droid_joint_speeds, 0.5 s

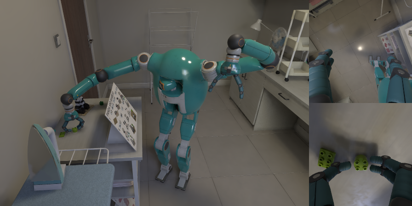R joints 66 66 -46 53 -99 81 25, 558 -512 761, -1 1 -100, -89 45 1, 39, tips 0 -29 130, 12 28 131, -12 28 131. L joints 85 114 -28 117 -62 102 -52, 359 379 1152, 22 0 -98, 0 -100 0, 126, tips 0 75 145, 12 -74 147, -12 -74 147. Torso joints 430. Base. Camera 1335 498 1618, -77 -40 -49, -46 89 -1

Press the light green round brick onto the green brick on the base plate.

[-0.01, -0.02, -0.01, -0.02, 0.00, -0.02, -0.01, 0.87, 0.000, 0.026, 0.000, 0.000, -0.026, 0.000, 0.000, -0.024, 0.000, 0.00, 0.00, 0.00, 0.00, 0.00, 0.00, 0.00, 0.00, 0.000, 0.000, 0.000, 0.000, 0.000, 0.000, 0.000, 0.000, 0.000, 0.000, 0.000, 0.000, 0.000]
